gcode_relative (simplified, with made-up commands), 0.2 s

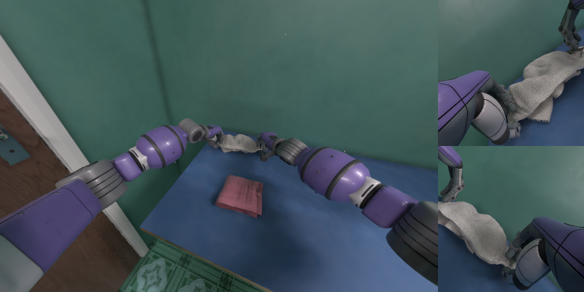R 771 -29 803, 45 17 -88, 82 32 48, 17, tips 16 34 122, 21 64 124, 4 68 124, -12 67 122. L 763 171 801, 33 -9 -94, -91 25 -34, 20, tips 16 -33 122, 21 -65 124, 4 -69 124, -12 -70 122. Base. Head 14 36. Camera 203 22 1201, 79 20 -58, 25 -97 0

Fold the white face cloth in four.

T1 G91 G1 X1.8 Y0.3 Z-1.0 A0.1 B-0.3 C-0.4 S24.7
T1 M100 (thumb) -0.5 -7.9 2.9
T1 M100 (index) 0.0 4.5 1.6
T1 M100 (middle) 0.0 2.0 1.4
T2 G91 G1 X1.7 Y-0.2 Z-0.9 A-0.5 B-1.2 C0.0 S18.7
T2 M100 (thumb) -0.4 3.4 1.2
T2 M100 (index) -0.3 -0.8 0.3
T2 M100 (middle) 0.0 1.1 0.6
T2 M100 (ring) 0.0 2.3 0.0
